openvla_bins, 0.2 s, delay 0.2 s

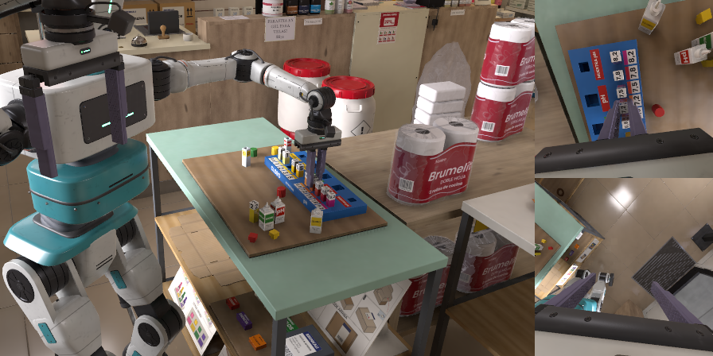R -269 -41 787, -3 89 45, -49 38 -79, 128. L 139 12 1577, -4 89 46, -92 15 -36, 17. Base. Camera 788, 3 -89 -45

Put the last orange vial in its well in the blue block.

128 128 128 128 128 128 255 128 129 128 128 128 128 64 128 128 128
